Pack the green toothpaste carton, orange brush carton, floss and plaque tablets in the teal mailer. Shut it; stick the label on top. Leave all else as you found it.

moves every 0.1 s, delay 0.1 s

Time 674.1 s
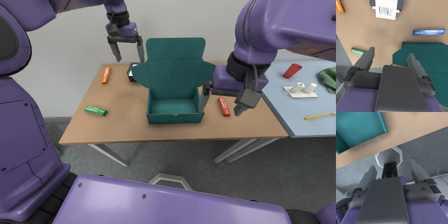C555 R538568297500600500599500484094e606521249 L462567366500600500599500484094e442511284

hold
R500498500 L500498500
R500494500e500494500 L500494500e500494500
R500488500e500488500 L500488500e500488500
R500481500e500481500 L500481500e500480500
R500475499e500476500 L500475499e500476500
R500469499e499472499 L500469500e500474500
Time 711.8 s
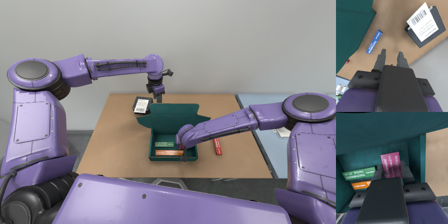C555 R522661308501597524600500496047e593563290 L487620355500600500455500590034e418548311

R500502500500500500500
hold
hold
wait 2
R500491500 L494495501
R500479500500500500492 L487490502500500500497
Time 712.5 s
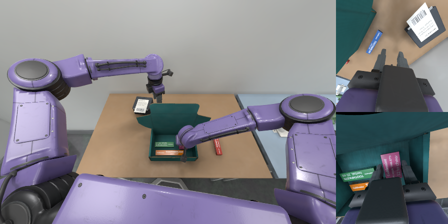C555 R522661308501597524600500496054e592563289 L487619355500600500455500590034e417548310

R500460500e508476491 L474480503
R500445500500500500485e512468486 L463472504
R500438500e513464483 L458468505
R500440500500500500495e511465482 L460469505
R500452499e508473485 L469476504
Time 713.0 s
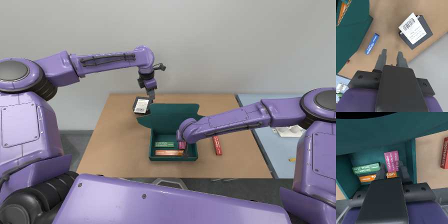C555 R523643308501597524600500496030e597550284 L475610357500600500455500590031e407545305

R500467500 L479484503
R500482500 L488492502
hold
hold
R500499500
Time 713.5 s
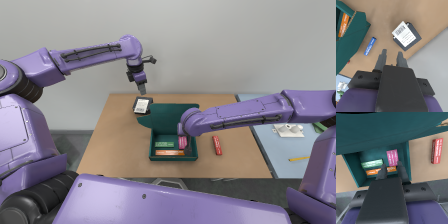C555 R522632308501597524600500496030e598545281 L467605358500600500455500590031e404545303

hold
hold
B497500500
B487500500
L500499499 B473500500
B459500500
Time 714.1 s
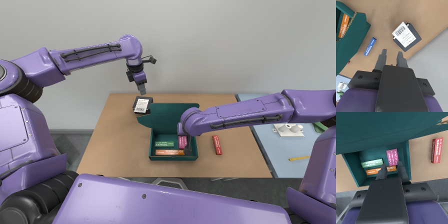C555 R522632307501597523600500496030e598545279 L467605357500600499455501590031e404544301

B449500500
B442500500
B440500500
B441500499
B445500499
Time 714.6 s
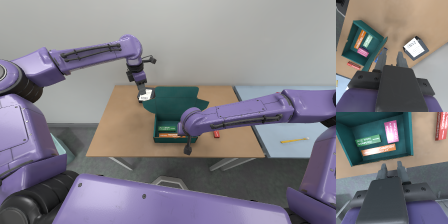C555 R522632308501597524600500496030e598545278 L467604358500600500455500590031e404545301

B453500500
B464500500
B478500500
B491500500
hold
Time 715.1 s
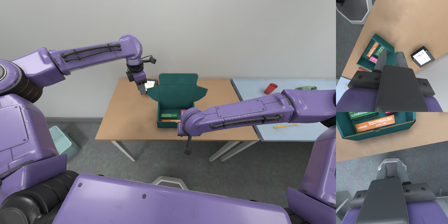C554 R523632309501597525600500496030e598545283 L467604359500600500455500590031e404545305

hold
hold
hold
hold
hold
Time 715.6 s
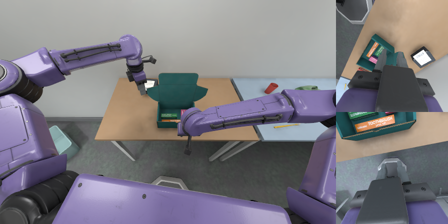C555 R522632308501597524600500496030e598545281 L467605358500600500455500590031e404545303

hold
R504498508499496500500
R508494515499490499500
R516489529498481499500
R523485541497473498500e524517489
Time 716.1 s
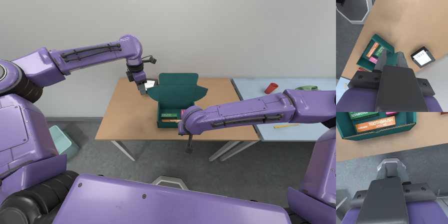C555 R524631311500597523600500503030e601547279 L467605358500600500455500590031e404545303

R528480551496468498500e525520489
R529476554496464498500e519519492
R529471554497463499500e513513494
R528466552498462500500e508511497
R528462550499462501500e502508501
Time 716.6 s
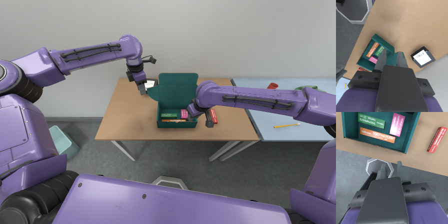C555 R536621332492598516587499549030e608553276 L467605358500600500455500590031e404545303

R528461549500462501500e497507505
R528466550500462501500e491508510
R528473551501462502500e486511515
R529484553501462502500e479514520
R530494554502462503500e473518524
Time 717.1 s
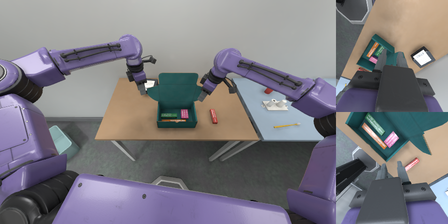C555 R548607353483598508549501587030e605557281 L467605358500600500455500590031e404545303

R529503552503465503500
R526509547503469503500
R520510536503477503500
R513508524502484502500
R507505513
